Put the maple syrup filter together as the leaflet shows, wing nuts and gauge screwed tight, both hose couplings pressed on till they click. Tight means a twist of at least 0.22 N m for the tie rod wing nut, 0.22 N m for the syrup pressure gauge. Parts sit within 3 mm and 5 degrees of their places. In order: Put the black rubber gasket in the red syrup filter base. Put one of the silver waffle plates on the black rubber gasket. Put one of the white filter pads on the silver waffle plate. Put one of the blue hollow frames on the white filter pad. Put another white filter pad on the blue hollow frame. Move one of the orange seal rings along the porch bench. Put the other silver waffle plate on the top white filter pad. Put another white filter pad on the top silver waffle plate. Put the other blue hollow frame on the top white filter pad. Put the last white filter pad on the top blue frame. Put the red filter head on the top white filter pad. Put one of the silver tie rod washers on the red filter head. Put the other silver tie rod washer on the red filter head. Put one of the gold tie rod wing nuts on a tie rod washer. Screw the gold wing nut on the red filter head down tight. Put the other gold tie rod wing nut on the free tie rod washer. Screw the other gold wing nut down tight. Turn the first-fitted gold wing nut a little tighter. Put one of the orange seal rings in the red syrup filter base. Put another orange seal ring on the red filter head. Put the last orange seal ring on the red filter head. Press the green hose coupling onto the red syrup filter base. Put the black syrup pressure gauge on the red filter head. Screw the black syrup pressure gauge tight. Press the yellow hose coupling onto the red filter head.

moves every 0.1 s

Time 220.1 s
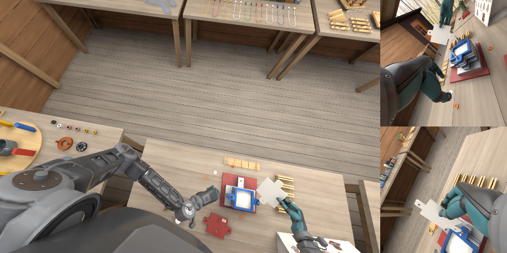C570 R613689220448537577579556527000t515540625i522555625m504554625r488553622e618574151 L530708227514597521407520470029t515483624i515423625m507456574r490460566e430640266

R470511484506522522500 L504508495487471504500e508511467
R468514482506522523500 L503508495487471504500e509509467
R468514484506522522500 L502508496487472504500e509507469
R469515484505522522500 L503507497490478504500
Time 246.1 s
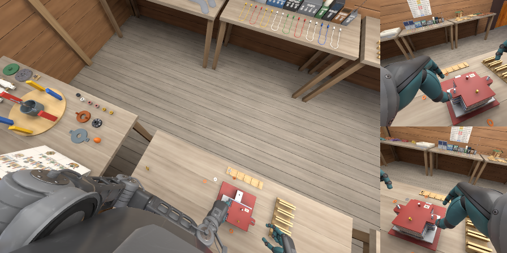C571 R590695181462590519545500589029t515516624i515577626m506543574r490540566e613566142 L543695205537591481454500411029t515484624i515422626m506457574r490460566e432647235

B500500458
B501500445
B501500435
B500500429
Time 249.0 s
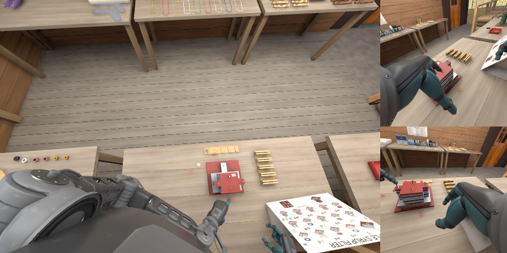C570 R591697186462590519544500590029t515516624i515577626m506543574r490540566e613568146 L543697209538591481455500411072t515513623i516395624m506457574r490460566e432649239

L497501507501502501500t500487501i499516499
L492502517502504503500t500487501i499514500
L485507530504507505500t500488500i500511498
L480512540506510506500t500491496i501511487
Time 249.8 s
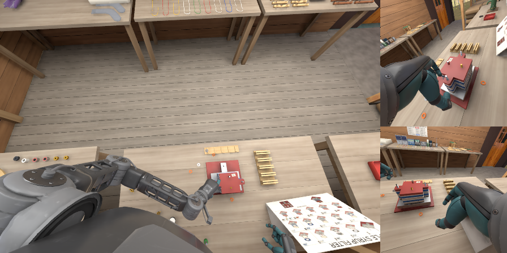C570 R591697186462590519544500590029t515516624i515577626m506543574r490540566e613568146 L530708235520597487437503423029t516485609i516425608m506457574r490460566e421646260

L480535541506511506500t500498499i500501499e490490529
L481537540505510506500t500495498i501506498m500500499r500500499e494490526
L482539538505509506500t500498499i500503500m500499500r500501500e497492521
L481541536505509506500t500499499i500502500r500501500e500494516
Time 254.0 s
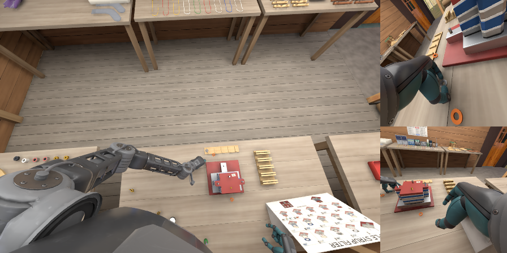C570 R591697186462590519544500590029t515516624i515577626m506543574r490540566e613568146 L515752269500600500417500444011t518472606i518436608m506456574r490460566e427643270

Lt500497500i501505500
Lt500496500i501505500
Lt500501500i500501500
L500501500t500498498i500502498m500500499r500500499
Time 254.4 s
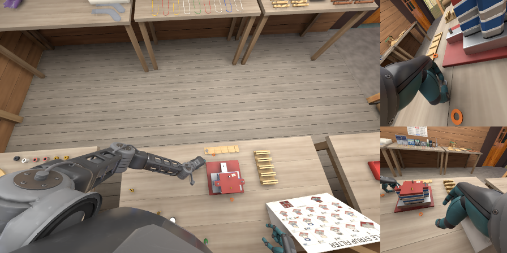C570 R591697186462590519544500590029t515516624i515577626m506543574r490540566e613568146 L515751269500600500417500444008t517471607i518439608m506456574r490460566e427643271

Lt500496498i500503498m500500497r500500497
Li501504498
Lm500500497r500500497
Lm500500497r500500497
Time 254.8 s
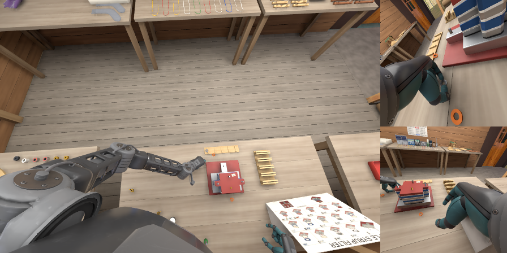C570 R591697186462590519544500590029t515516624i515577626m506543574r490540566e613568146 L515751269500600500417500444008t517470607i518438608m506456571r490460563e427643270

Lm500500497
R499500501 Lm500500497r500500497
R494504510499497496500 L500497500
R487509521498493491500 L500492500m500500497r500499498
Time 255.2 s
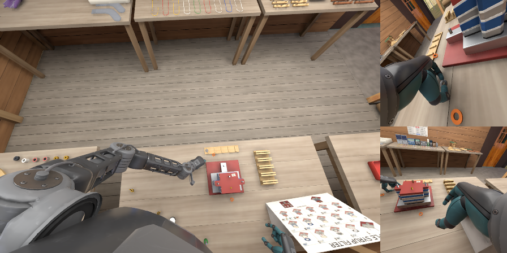C570 R590697187463591518543500590029t515516624i515577626m506543574r490540566e613568146 L515751269500600500417500444008t517470607i518438608m506456568r490459560e426643271

R479514532497490487500 L500485501
R475517538495488485500 L500480500
R473519541495487484500 L503474497500502500500m500499498r500499499
R473519540495486483500 L508467492500505500500e493492516
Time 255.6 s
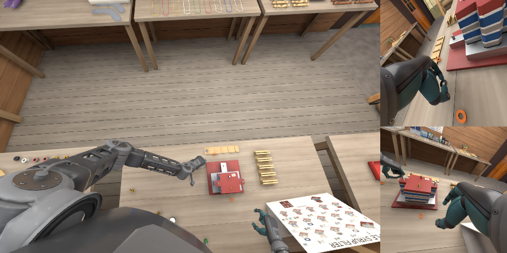C570 R581705202480598508527498596029t515516624i515577626m506543574r490540566e615578151 L515743268500600500417500445008t517470607i518438608m506456565r490458558e422642274

R475518537495487483500 L514461486500508500500e497491518
R480514529496490487500 L521456479500511500500e504491517
R487509518497493491500 L526455472500514500500e511492516
R495505509498496495500 L531456468500517500500
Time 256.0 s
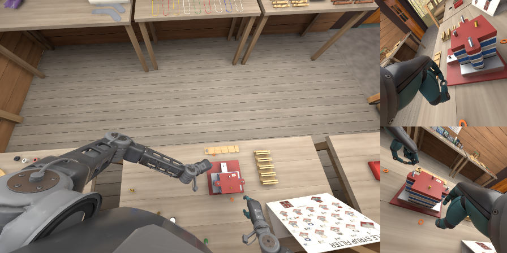C570 R573711209498600501512500599029t515516624i515577626m506543574r490540566e615590153 L523725254500600500409501458008t517470607i518438608m506455564r490458558e424638275

R498502504499498498500 L532460466499518501500
L533466465499519501500
R500500500 L532474466500518500500e535494508
L525485473500514500500
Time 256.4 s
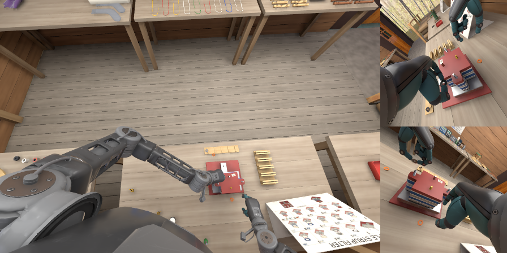C570 R573711210500600500511500599029t515516624i515577626m506543574r490540566e615591154 L536710240500600500401500484008t517470607i518438608m506455564r490458558e436635279

L517493483500510500500
L509497491499505500500
L504498496499502500500
hold
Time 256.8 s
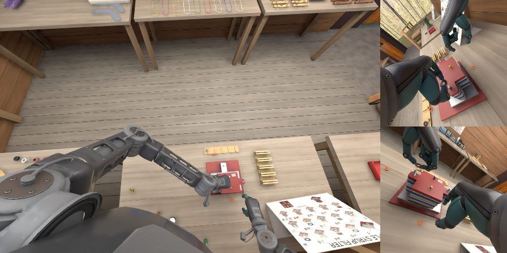C570 R573711216500600500511500599029t515516624i515577626m506543574r490540566e615591160 L541709241500600500400500493008t517470607i518438608m506455564r490458558e441635286

hold
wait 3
L500501500
L500503500
L499505499
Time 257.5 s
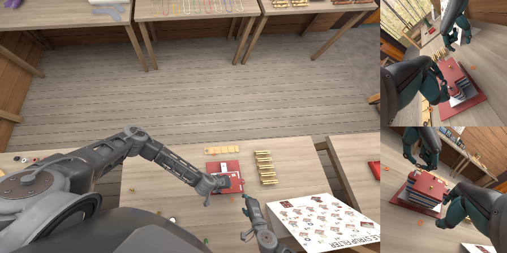C570 R573711216500600500511500599029t515516624i515577626m506543574r490540566e615591160 L541709241500600500400500493008t517470607i518438608m506455564r490458558e442635285

L499506499t501497498
L498506499
L499505499
L498506499
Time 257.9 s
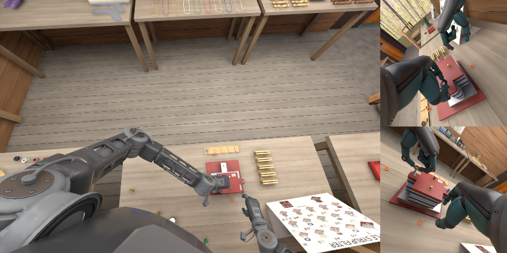C570 R573711216500600500511500599029t515516624i515577626m506543574r490540566e615591160 L540711240500600500400500493008t518470607i518438608m506455564r490458558e441635284

L499506499
L499506500
L500505500
L500505500
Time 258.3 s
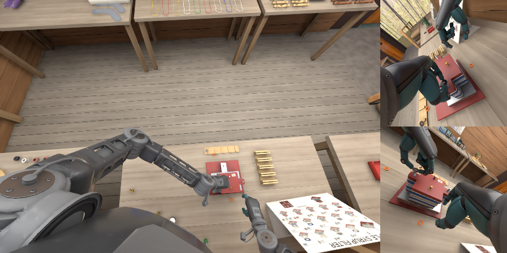C570 R573711216500600500511500599029t515516624i515577626m506543574r490540566e615591160 L540714240500600500400500493008t518470607i518438608m506455564r490458558e441636283

L500505500
L500506500
L500506500
L500506499
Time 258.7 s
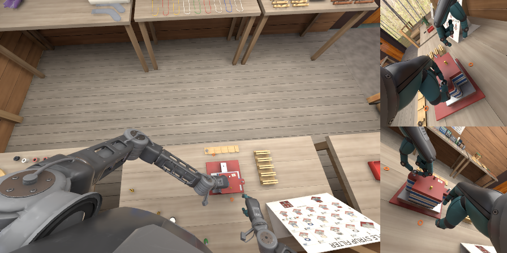C570 R573711216500600500511500599029t515516624i515577626m506543574r490540566e615591160 L540716240500600500400500493008t518470607i518438608m506455564r490458558e441637282

L500505500
L500506500
L500506500
L500505500
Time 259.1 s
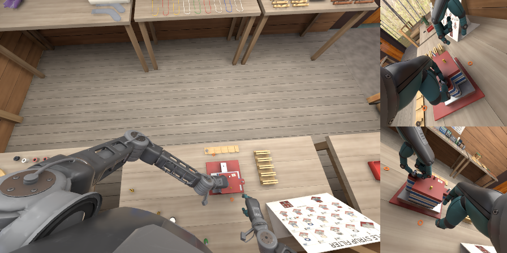C570 R573711216500600500511500599029t515516624i515577626m506543574r490540566e615591160 L540719240500600500400500493008t518470607i518438608m506455564r490458558e441637281

L500505500
L500505500
L500500500
hold
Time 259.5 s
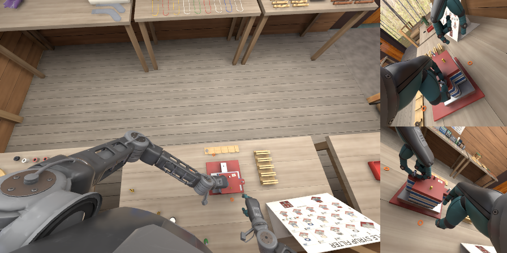C570 R573711216500600500511500599029t515516624i515577626m506543574r490540566e615591160 L540720240500600500400500493008t519470607i518438608m506455564r490458558e441638281

hold
hold
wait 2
L500499500i500503499
Lt500499500i500501500
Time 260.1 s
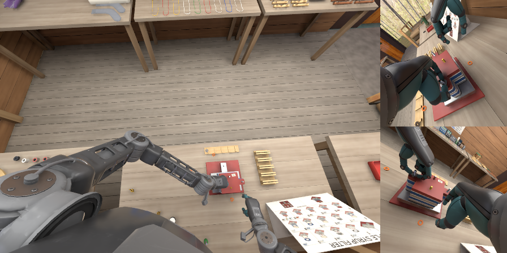C570 R573711216500600500511500599029t515516624i515577626m506543574r490540566e615591160 L540719240500600500400500493008t519470607i518438608m506455564r490458558e441638281

Lt500501500i500499500
L500499500t500504501i500497499
L500495500t500506501i500494500
L500490500t499505500i499493500m500501505r500501504
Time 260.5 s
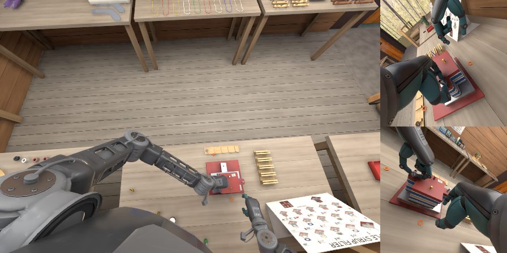C570 R573711216500600500511500599029t515516624i515577626m506543574r490540566e615591160 L540718240500600500400500493013t519473607i518435608m506455564r490458558e441637281

L500483500m500501507r500501505
L500478500t499501499m500501507r500501506
L500478500m500500505r500501504
L500482500m500500503r500501503
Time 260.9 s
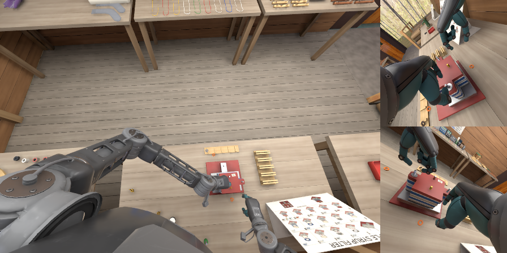C570 R573711216500600500511500599029t515516624i515577626m506543574r490540566e615591160 L540710240500600500400500493018t517476607i517430608m506457572r490459564e440636284

L500489500m500500502
L500495500r500500501
Lm500500501
hold
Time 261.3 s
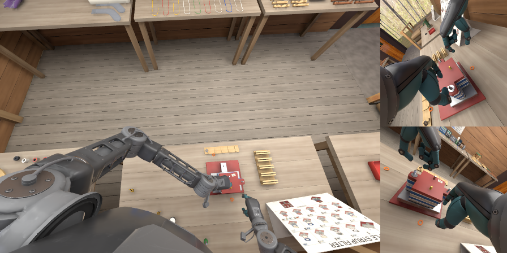C570 R573711216500600500511500599029t515516624i515577626m506543574r490540566e615591160 L540707240500600500400500493018t517476607i517430608m506457574r490460566e440636285

hold
B500501502
B499502508
B497504518
B495507528
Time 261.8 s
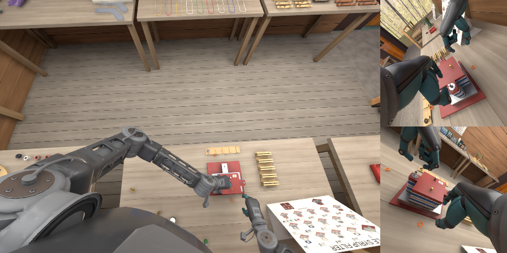C571 R578712210500600500509500600029t515516624i515577626m506543574r490540566e621592156 L545708234500600500400500491018t517476607i517430608m506457574r490460566e443636277

B494511537
B494513545
B493515553
B492518561
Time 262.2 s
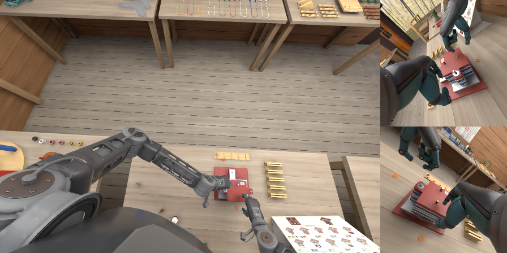C570 R574709216500600500509500600029t515516624i515577626m506543574r490540566e617589161 L541705239500600500400500491018t517476607i517430608m506457574r490460566e439633282

B491521567
B492523572
L500500499 B493525577
B494527581
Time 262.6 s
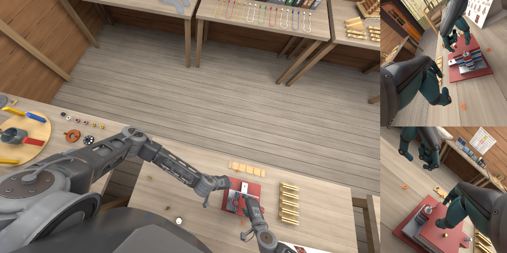C570 R573710217500600500507500600029t515516624i515577626m506543574r490540566e617589163 L540706240500600500401500490018t517476607i517430608m506457574r490460566e438634281

B495529583
B497529584
B498529584
B500528582
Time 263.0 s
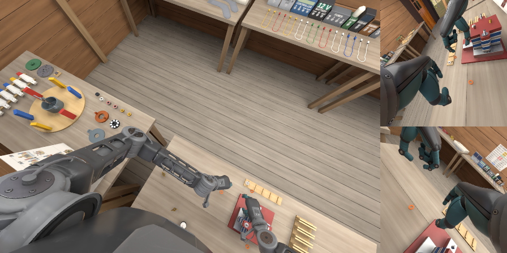C570 R570706211500600500511500599029t515516624i515577626m506543574r490540566e613586160 L538702235500600500400500493018t517476607i517430608m506457574r490460566e434630280

B503528580
B504526577
B504524573
B505521568
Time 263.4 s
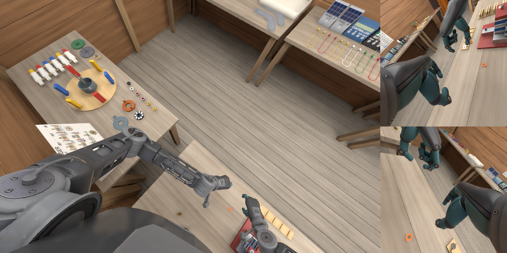C570 R572711214500600500507500600029t515516624i515577626m506543574r490540566e616590160 L539707237500600500401500490018t517476607i517430608m506457574r490460566e437635279

B506519561
B506516554
B506513546
B505510537
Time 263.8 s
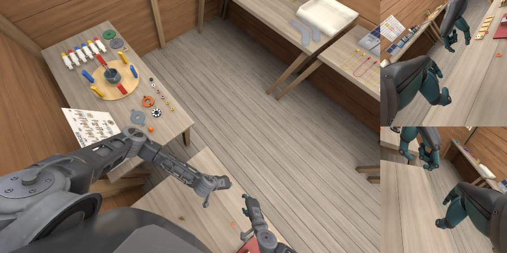C570 R574709210500600500508500600029t515516624i515577626m506543574r490540566e618589156 L541705234500600500400500490018t517476607i517430608m506457574r490460566e440633276

B504508528
B503505519
B501503510
hold
